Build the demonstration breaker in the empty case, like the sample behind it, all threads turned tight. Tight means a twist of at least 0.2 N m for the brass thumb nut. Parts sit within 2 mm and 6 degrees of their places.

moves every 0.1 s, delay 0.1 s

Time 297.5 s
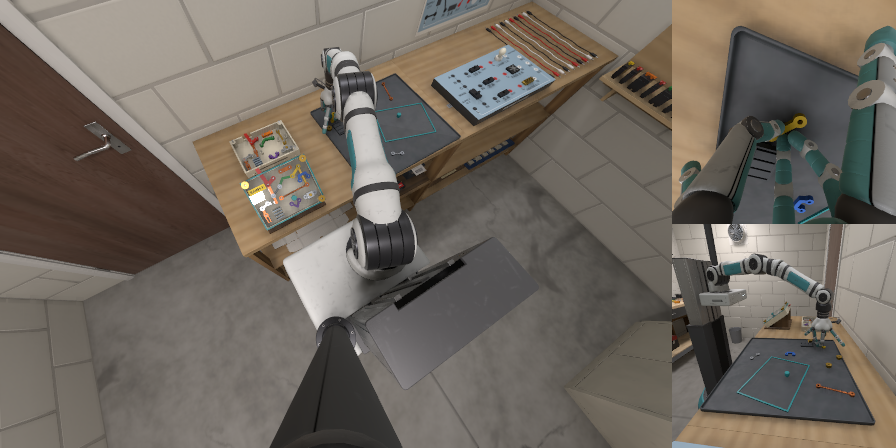C569 R495702465501600500600499497004t500490645i612464630m507509646r494508651l388463630e509602372

Rt500518488i492502506m489486489r514482482l506502505
Ri492502506r514482484l506502505
Ri496501503l506502505
Ri499500501l506502504
Rl506502504
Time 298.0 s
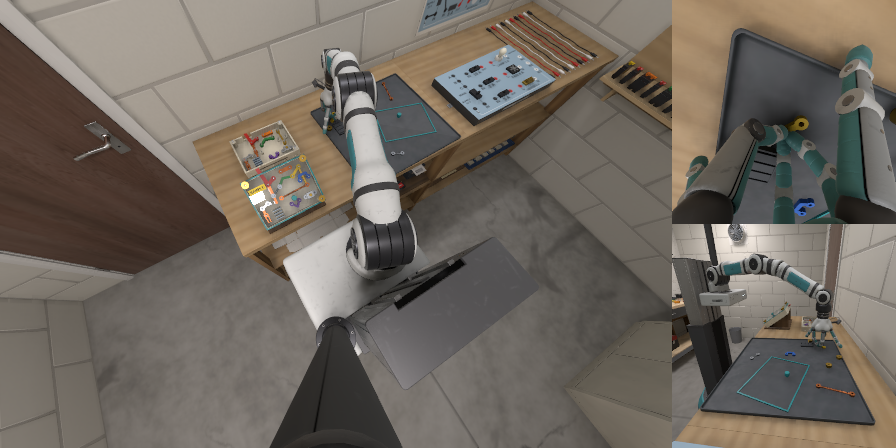C569 R495703465500600500600500497001t500494643i599468641m505508645r494508648l396466637e510601372

Ri501500499l506502504
R500503499l506502504
R500497499l507502504
R499490499i497501502l505502503
R497480497
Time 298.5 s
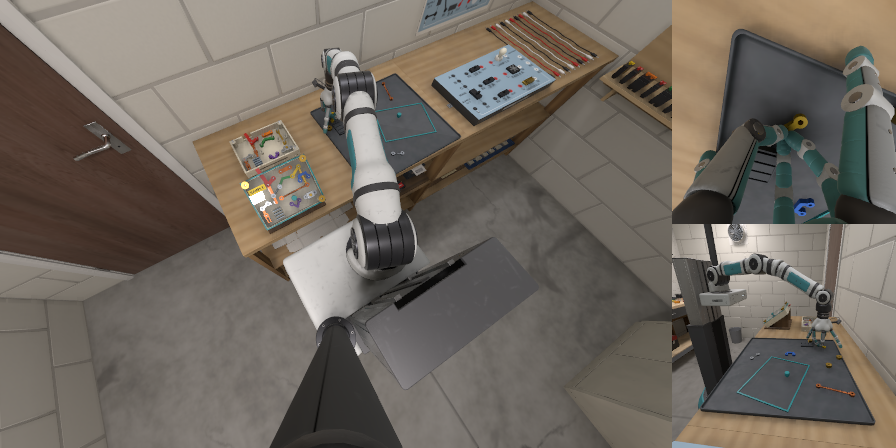C569 R495702465500600500600500497000t500494644i599468640m505507645r495506647l406469643e510600371

R493473494500501500500i496501502r513484486l503501502
R482474490500503500500i498501501
R469481486500506500500l502501501
R455488480500509499500i497501501l500500499
R446493476500511499500l500500499
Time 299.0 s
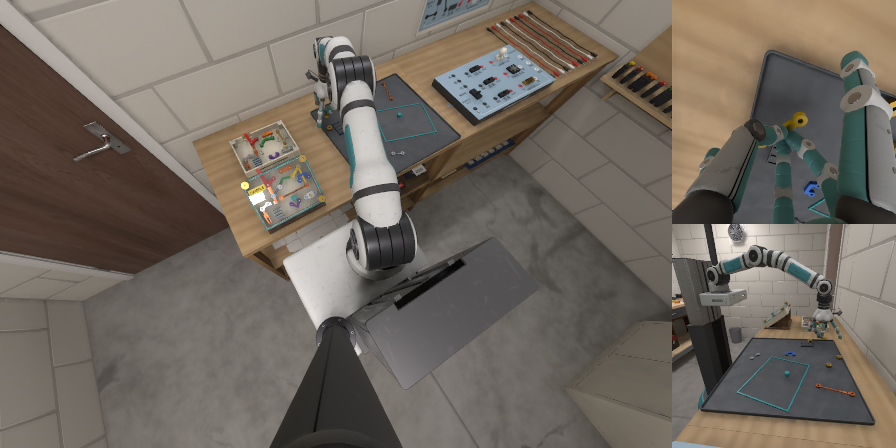C569 R484691460500600500600500490000t500494644i595469643m505507645r495506647l409470645e503588367

R441495474500513500500i497501501l501500500
R440496473500515500500i496501502
R440496473499515500500
R441497474499514500500
R446498476500512500500
